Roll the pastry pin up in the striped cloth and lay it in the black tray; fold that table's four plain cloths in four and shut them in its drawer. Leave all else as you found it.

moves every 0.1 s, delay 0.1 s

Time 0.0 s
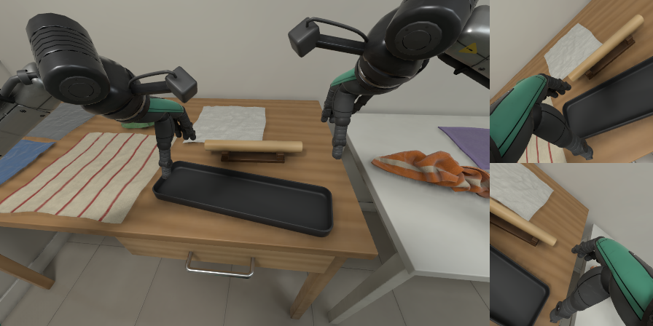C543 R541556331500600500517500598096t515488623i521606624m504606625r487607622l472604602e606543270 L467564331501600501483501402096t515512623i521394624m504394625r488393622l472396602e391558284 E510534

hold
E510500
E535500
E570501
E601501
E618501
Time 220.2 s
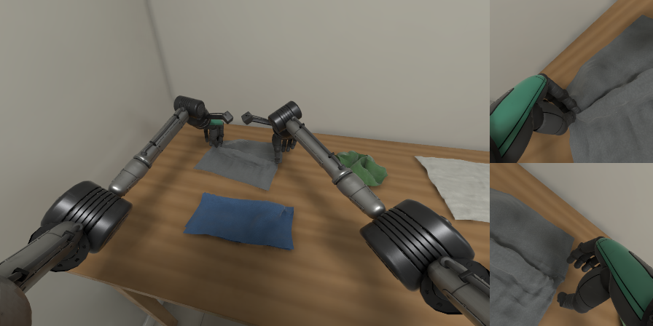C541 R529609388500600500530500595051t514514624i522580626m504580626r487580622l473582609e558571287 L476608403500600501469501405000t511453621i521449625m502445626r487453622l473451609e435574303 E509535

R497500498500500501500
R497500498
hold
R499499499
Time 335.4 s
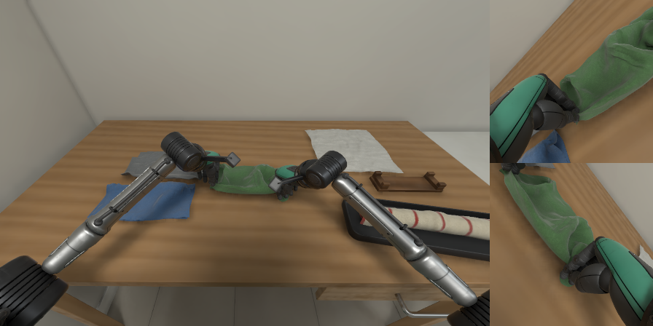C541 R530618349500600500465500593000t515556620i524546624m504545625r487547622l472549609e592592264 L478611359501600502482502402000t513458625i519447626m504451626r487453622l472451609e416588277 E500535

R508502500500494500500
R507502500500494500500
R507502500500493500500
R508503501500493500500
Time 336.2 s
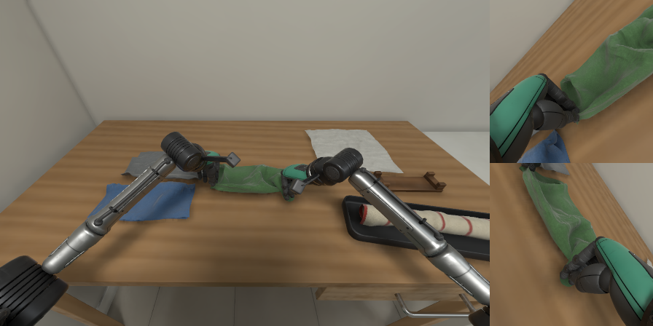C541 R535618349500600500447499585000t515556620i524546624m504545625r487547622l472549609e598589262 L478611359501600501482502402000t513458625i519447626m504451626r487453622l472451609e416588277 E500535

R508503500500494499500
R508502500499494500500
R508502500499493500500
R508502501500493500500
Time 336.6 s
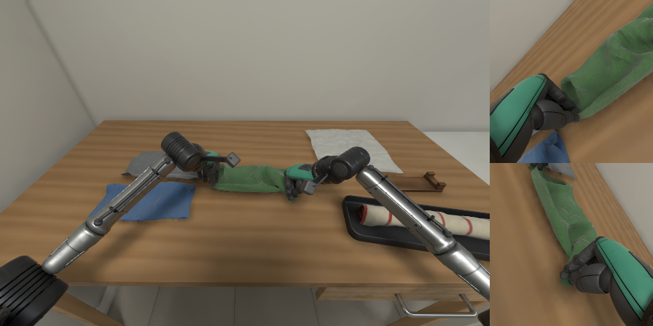C541 R538618349500600500439500579000t515556620i524546624m504545625r487547622l472549609e600587263 L478611359501600502482502402000t513458625i519447626m504451626r487453622l472451609e416588277 E500535

R507502501500494500500
hold
hold
hold
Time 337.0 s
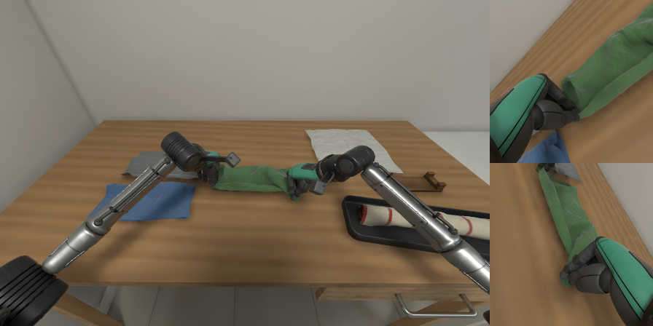C541 R539618349500600500435500576000t515556620i524546624m504545625r487547622l472549609e600587262 L478611359501600502482502402000t513458625i519447626m504451626r487453622l472451609e416588277 E500535

R501500501
R501499501
R501497502500501500500
R500495502500502499500
R499493502500503499500
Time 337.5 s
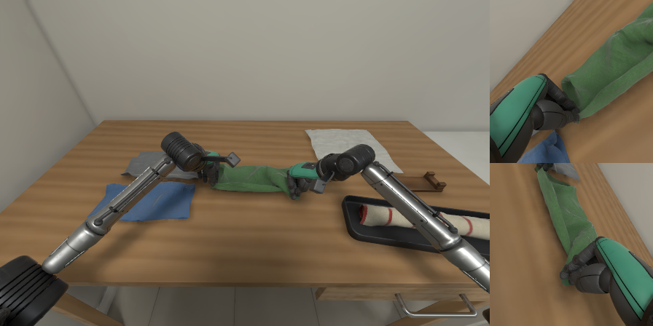C541 R539617350500600500436500577000t515556620i524546624m504546625r487547622l472549609e600586263 L478611359501600501482502402000t513458625i519447626m504451626r487453622l472451609e416588276 E500535

R499492502500504500500
R500492502500504500500
R500493502500505500500
R500494502500505500500
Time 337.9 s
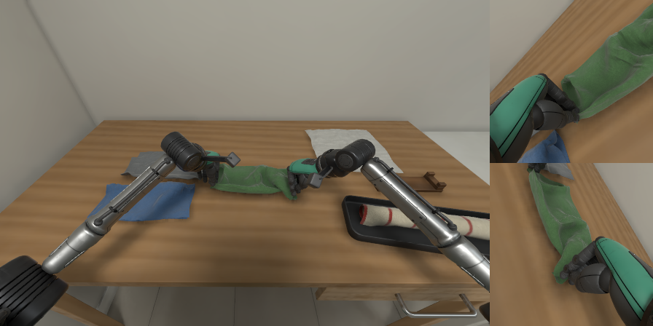C541 R539614351501600500441501580000t515556620i524546624m504546625r487547622l472549609e600586264 L478611359501600501482502402000t513458625i519447626m504451626r487453622l472451609e416588276 E500535

R500494502500505500500
R500494502500505500500t500487505i497504501m500505500r500504500l500504500
R500495501500505500500
R500496501500504500500t500493503i497500500m500503500
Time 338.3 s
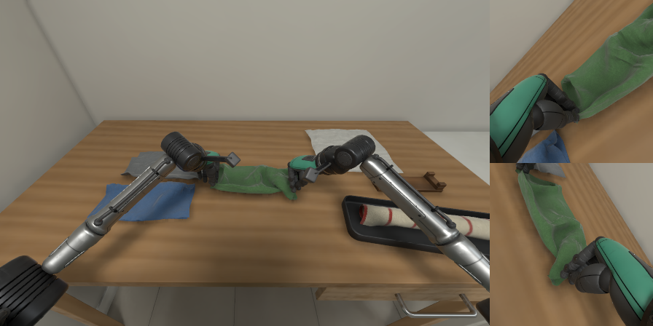C541 R539612351500600500447501585000t515555620i523549625m504547624r487550622l472552609e599586265 L478611359501600501482502402000t513458625i519447626m504451626r487453622l472451609e416588276 E500535

R500496501500503500500t500494502
R500497500500502500500t500491502i500499500m500502501
R500498500t499490502i501500500m499502501
R500499500
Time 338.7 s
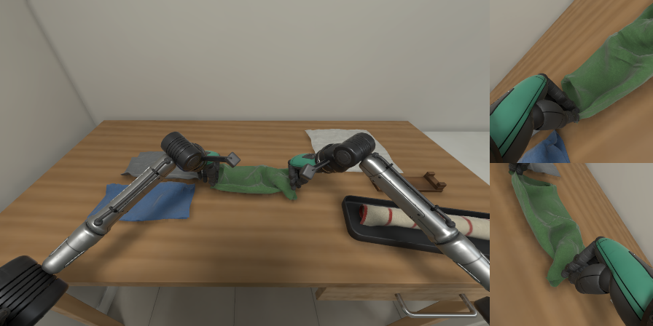C541 R539611352500600500449501586000t514554619i523549625m504547624r487551622l472553609e599586265 L478611359501600501482502402000t513458625i519447626m504451626r487453622l472451609e416588276 E500535

Rt498491502
Rt498493502
Rt498493501i501502500
R500500500500501500500t497492501i502502500m499504502
Rt497486502i503507502m498509503r500506501l499505501
R500499500500502500500t496475504i503519504m499522505r500515501l499514501
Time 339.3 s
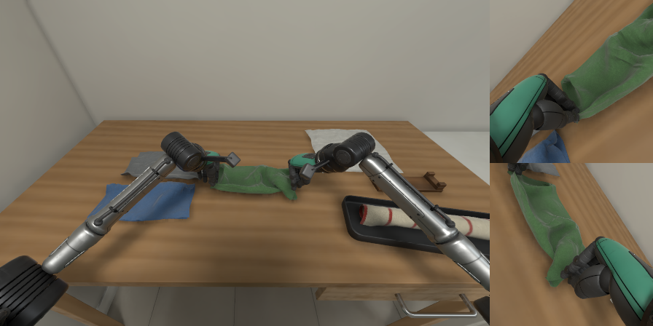C541 R539611352500600500450501587000t514551617i524547625m503546624r487552622l472554609e599586265 L478611359501600501482502402000t513458625i519447626m504451626r487453622l472451609e416588276 E500535

R499499500501504500500t496468503i504525505m499525503r500520500l500517500
R499499499501505500500t498474503i502519503m500519501r500512499l501515499 L500500500500501500500
R499499499500506500500t501487501i500513501m501509499r500509499l501510499
R499498499500507500500t502496501i498509499m501504499 L499500500500502500500
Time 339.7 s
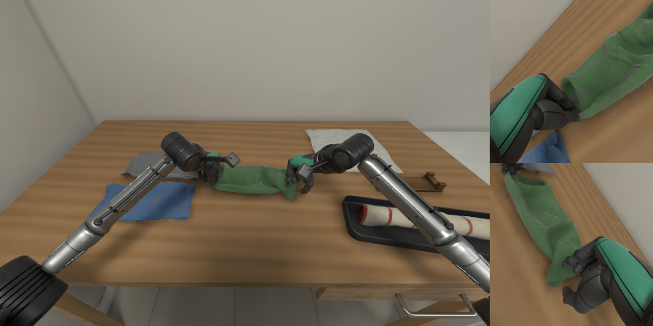C541 R539610352500600500456500590036t511520621i527570629m502572627r487570622l472573609e598587265 L478611359501600501482502402000t513458625i519447626m504451626r487453622l472451609e416588276 E500535

R499498499500508500500t502499501i498505498 L499500500500502500500
R499499499500508500500t502500501i497501498l500501500 L500500500500502500500
R498498500500509500500t501501501i497499498 L500500499500502500500
R498498500500509500500t501501502 L500500500500502500500
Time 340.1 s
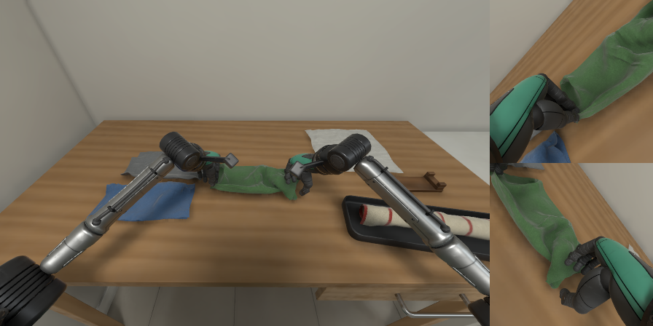C541 R539610352500600500467500594039t513520622i523574627m503573626r487573622l472575609e597588265 L478611359501600501479502402000t513458625i519448626m504451626r487453622l472451609e415588276 E500535

R499498500500509500500 L500500500500502500500
R499499499500509500500t501500501m501500500 L500500500500502500500
R498499499500509500500 L500500500500502500500
R498498499500509500500t501500500i499500499m501500499 L500500500500502500500
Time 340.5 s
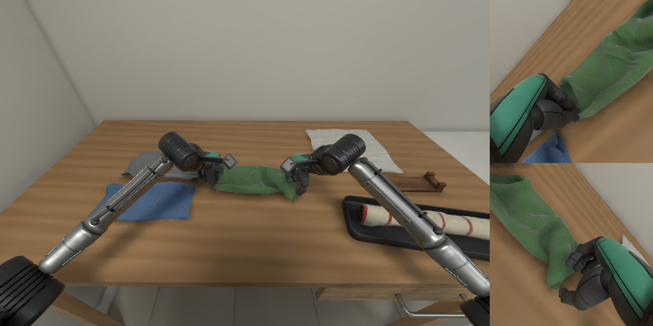C541 R538609351500600500480500598039t514520624i522573626m504573626r487573622l472575609e595589266 L478611359501600501476501403000t513458625i519448626m504451626r487453622l472451609e414588276 E500535

R499498500501509500500 L500499500500502500500
R499498500501509500500 L500499499500502500500
R499499499500509500500 L500500499500502500500
R499498499500509500500 L500500500500502500500
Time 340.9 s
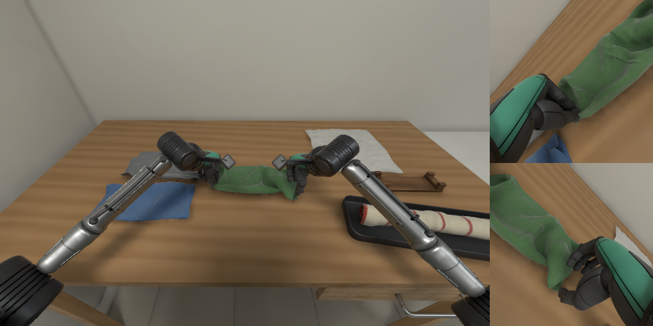C541 R538609351500600501493499600038t514520624i521573625m504573625r487573622l472575609e592590266 L478611359501600501473501404000t513458625i519448626m504451626r487453622l472451609e414588276 E500535

R499498499500509500500 L500500500500502500500
R498498499500509500500 L500500500501502500500
R498499500500509500500 L500500500501502500500
R499500500500509500500 L500500500500502500500
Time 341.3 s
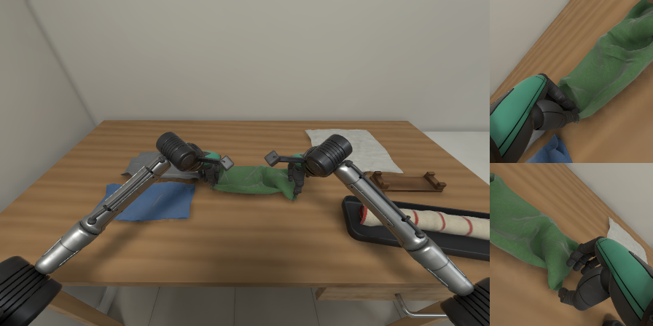C541 R537608351500600501506499600038t514520624i521573625m504573625r487573622l472575609e590591267 L478611359501600502470502405000t513458625i519448626m504451626r487453622l472451609e414588276 E500535

R499500499500508500500 L500500500500502500500
R499500499500508500500 L500500500500502500500
R499501499499509499500 L500500499500502500500
R499501499499509499500 L500500500500502500500
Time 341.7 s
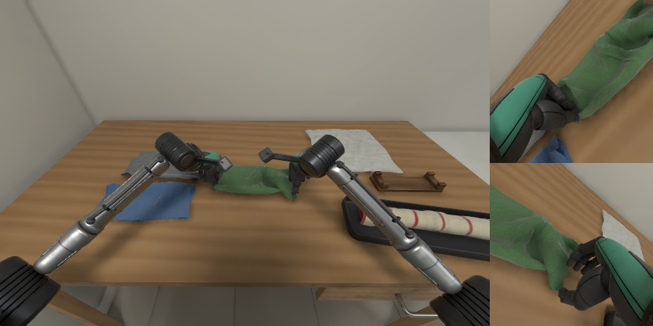C541 R537609351500600500519500598038t514520624i521573625m504573625r487573622l472575609e587592269 L478611359501600502467502406000t513458625i519448626m504451626r487453622l472451609e413588276 E500535

R498501499500509500500 L500500500500502500500
R499501499500509500500 L500500500500502500500
R499501499500509500500 L500500500500502500500
R499500500500509500500 L500500500500502500500
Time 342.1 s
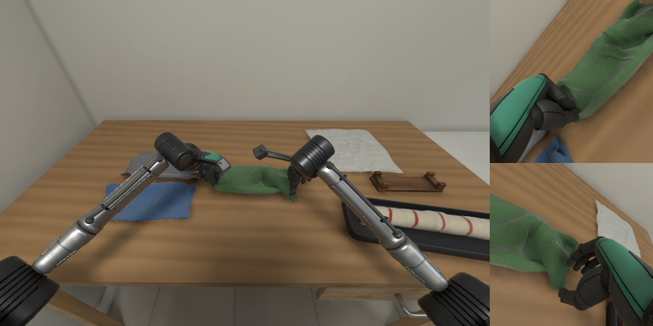C541 R536609351500600500532500595038t514520624i521573625m504573625r487573622l472575609e583593270 L478612359501600502465502407000t513458625i519448626m504451626r487453622l472451609e413587276 E500535

R499500499500509500500 L500500500500502500500
R499500499500509500500 L500500500500502500500
R499501499499509500500 L500500500500502500500
R499501500499509500500 L500500499500502500500
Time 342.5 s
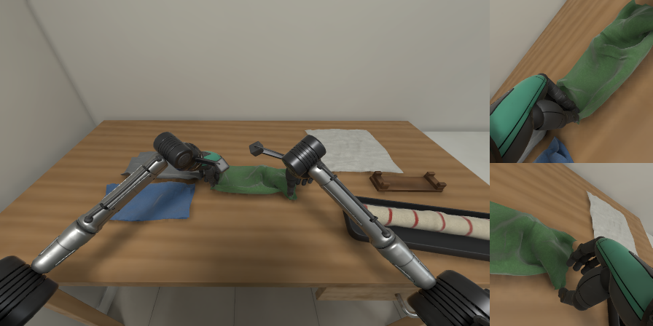C541 R536609350500600499544501590038t514520624i521573625m504573625r487573622l472575609e580594271 L478612359501600502462502408000t513458625i519448626m504451626r487453622l472451609e413587276 E500535

R499501500500508500500 L500500499500502500500
R499501499500507500500 L500500500500502500500
R499500499500506500500
R500500499500505500500e498498503 L500500500500501500500
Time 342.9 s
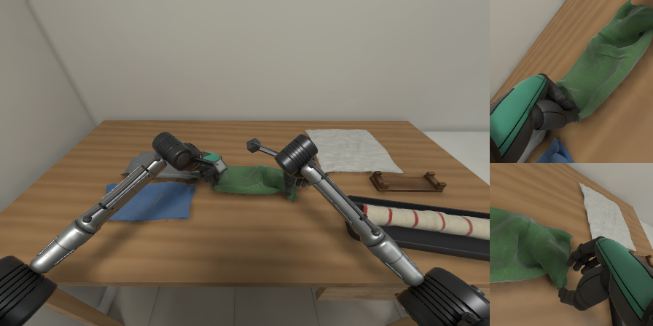C541 R535610350500600499554501584038t514520624i521573625m504573625r487573622l472575609e577594272 L478612359501600502460502409000t513458625i519448626m504451626r487453622l472451609e412587276 E500535

R500500500500504500500 L500500500500501500500
R500500500500503500500
hold
hold
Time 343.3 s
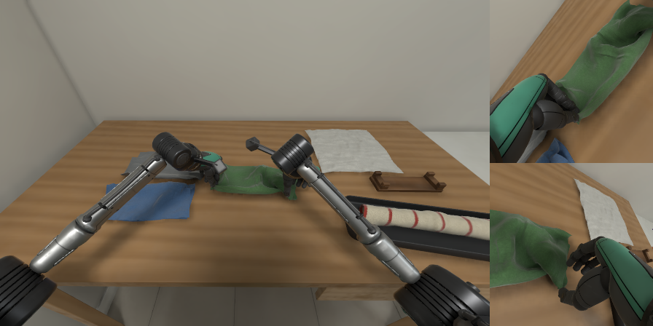C541 R535610350500600499557501582038t514520624i521573625m504573625r487573622l472575609e577594273 L478612359501600502459502409000t513458625i519448626m504451626r487453622l472451609e412587276 E500535

hold
R498504501499500500500
R496508502499500501500
R496511502
R498512501
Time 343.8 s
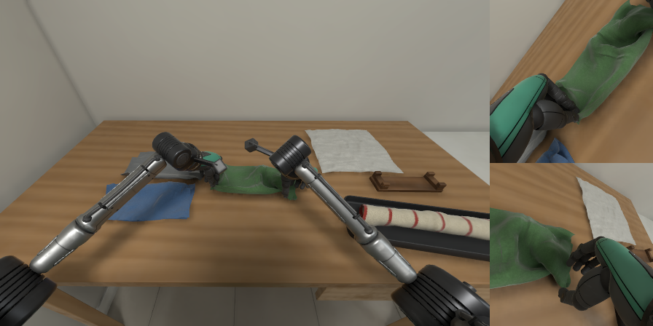C541 R534613351499600498557502582038t514520624i521573625m504573625r487573622l472575609e575595273 L478612359501600502459502409000t513458625i519448626m504451626r487453622l472451609e412587276 E500535

R499512500
R500511500
R500507500
hold
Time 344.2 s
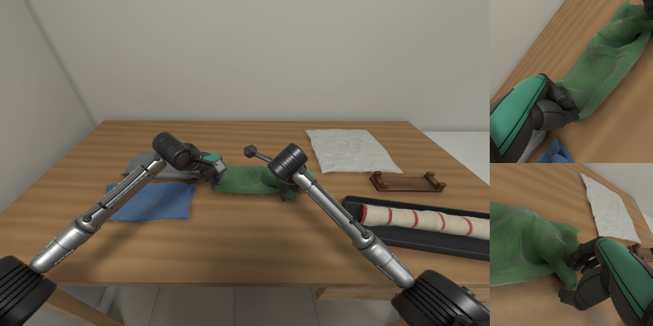C541 R534617351499600498557502582038t514520624i521573625m504573625r487573622l472575609e575596271 L478612359501600502459502409000t513458625i519448626m504451626r487453622l472451609e412587276 E500535

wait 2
R500501499i500499500
hold
R500502500
hold
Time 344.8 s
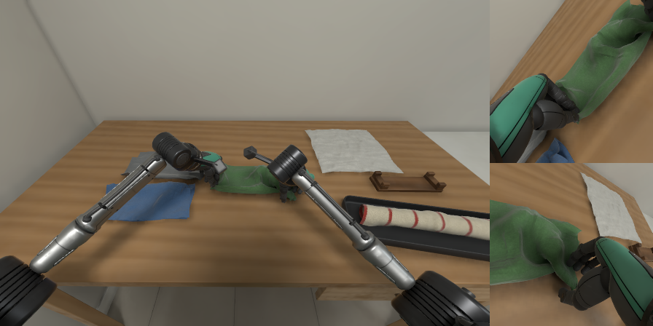C541 R534617351499600498557502582038t514520624i521573625m504573625r487573622l472575609e575596271 L478612359501600502459502409000t513458625i519448626m504451626r487453622l472451609e412587276 E500535

hold
R500501500
R500502500i499500501
hold
R500502499m499500501
Ri500501500
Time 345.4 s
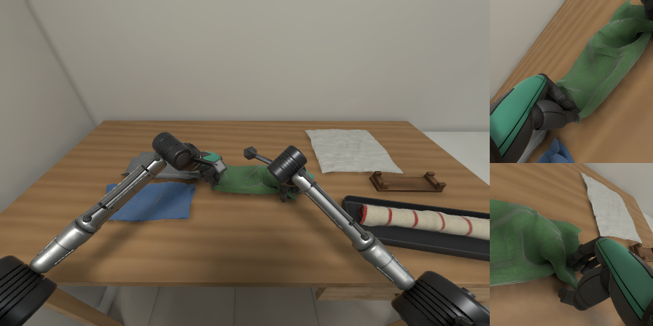C541 R534618351499600499557502582038t514520624i520572626m504573625r487573622l472575609e575596271 L478612359501600502459502409000t513458625i519448626m504451626r487453622l472451609e412587276 E500535

hold
R501503500
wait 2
Rm501500500
R501503499500500499500i501501500
hold
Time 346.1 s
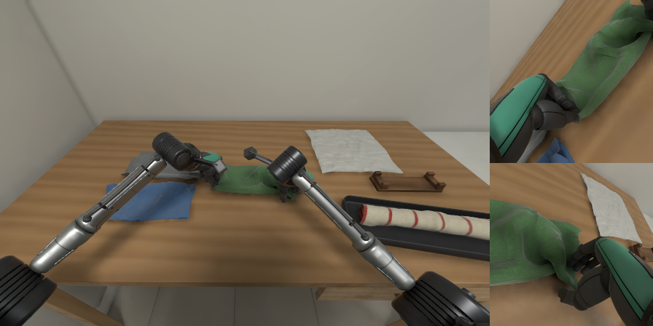C541 R534618351499600499557501582038t514520624i521572625m504573625r487573622l472575609e576596271 L478612359501600502459502409000t513458625i519448626m504451626r487453622l472451609e412587276 E500535

hold
R500502500
Ri500502500
R500503500
Rm499501500
hold
L500500500
Ri500501501
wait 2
R501503500500500500500
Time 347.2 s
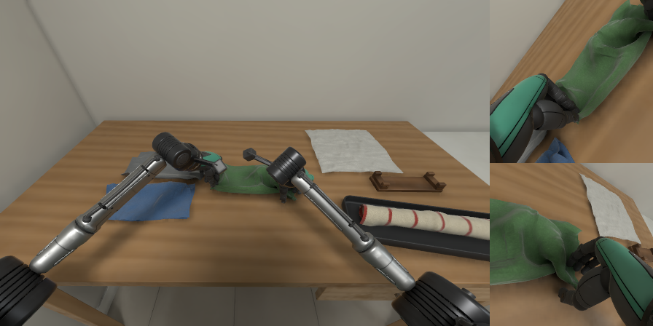C541 R534618351500600500557500582038t514520624i521573626m504573625r487573622l472575609e576596271 L478612359501600502459502409000t513458625i519448626m504451626r487453622l472451609e412587276 E500535

Ri500502500
R500502500
Rm501500500
R500503500
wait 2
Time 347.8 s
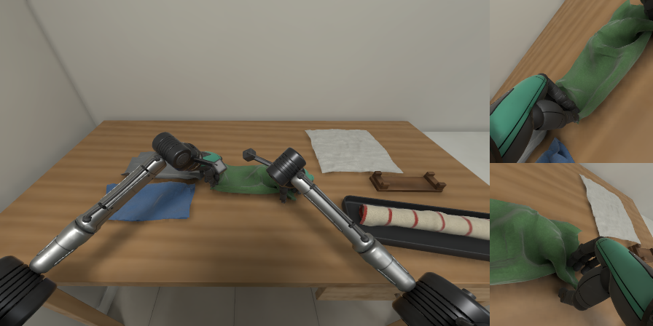C541 R534618351500600500557500582038t514520624i521573625m504573625r487573622l472575609e576596271 L478612359501600502459502409000t513458625i519448626m504451626r487453622l472451609e412587276 E500535

R501503500500500500500
hold
hold
R500502500
R500503500m499500500
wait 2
Ri500502501
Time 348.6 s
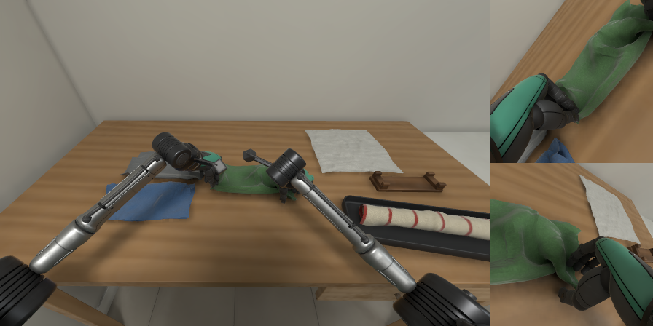C541 R534618351500600501557499582038t514520624i521573626m504574625r487573622l472575609e576596271 L478612359501600502459502409000t513458625i519448626m504451626r487453622l472451609e412587276 E500535

Rm500501500
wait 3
Rt501505500i500494500m500495500r500494500l500494500
Rt501510500i500488500m500489500r500489500l500489500
R500503500499500500500t500511500m500488500r500489500l500489500
R500503499t500508500i500493499m500495500r500495500l500495500
Rt500503500i500496499m500496500r500497500l500498500
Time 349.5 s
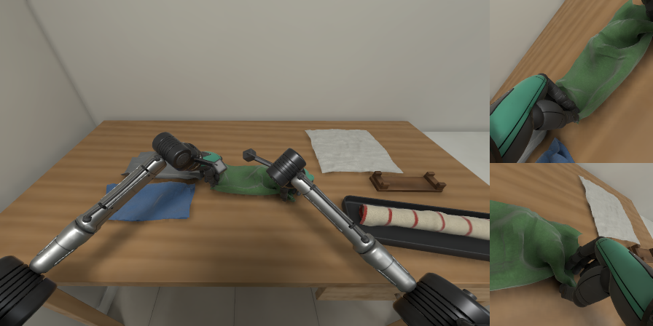C541 R534618351500600501557499582019t515530624i521563626m504563625r487563622l472564609e576596271 L478612359501600502459502409000t513458625i519448626m504451626r487453622l472451609e412587276 E500535

Rt500502500
Rt500506498i500495499m500497499r500494500l500494500
Rt501516495i500490497m501495498r500494500
Rt502520492i499488496m501494497l501495500
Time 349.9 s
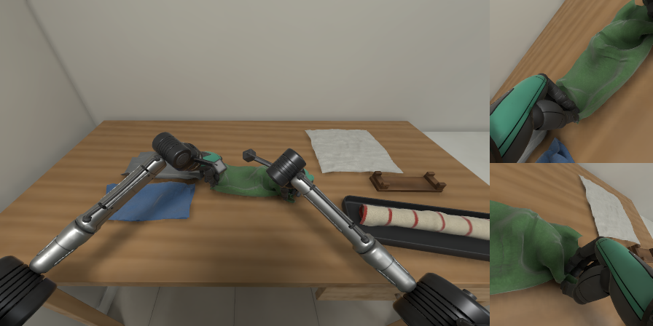C541 R534618351500600501557499582010t515535623i521560625m504560625r487559622l472561609e576596270 L478612359501600502459502409000t513458625i519448626m504451626r487453622l472451609e412587276 E500535

Rt501513495m500496499
R500502500t501507497i500494498m500499500r500499500l500498500
R500503500t501504499i500495499r500499500
Rt501502500i500496499r500498500
Rt501499501i500497500m500500501l500499500
